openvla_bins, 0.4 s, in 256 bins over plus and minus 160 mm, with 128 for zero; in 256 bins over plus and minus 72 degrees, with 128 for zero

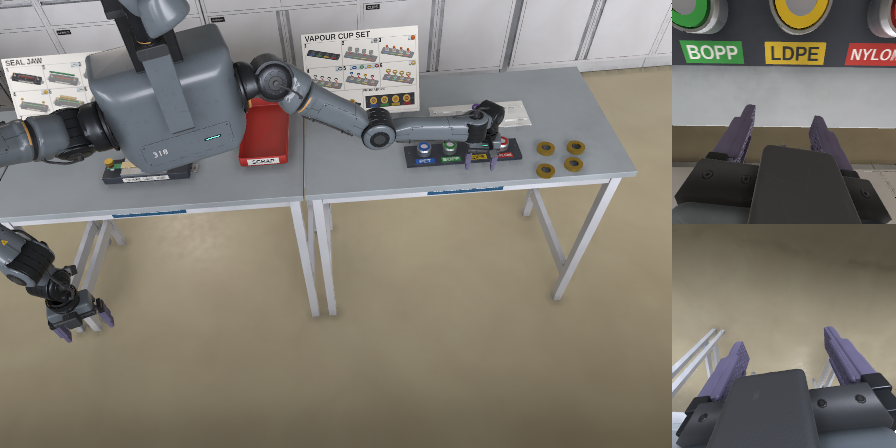R -619 261 1306, 7 64 77, -93 33 -19, 94. L 470 -193 1703, 7 64 77, 99 6 -14, 68. Base. Camera 1265, -6 -64 -77

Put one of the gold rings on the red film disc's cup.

128 128 128 128 128 128 255 128 128 128 128 128 128 184 161 218 128
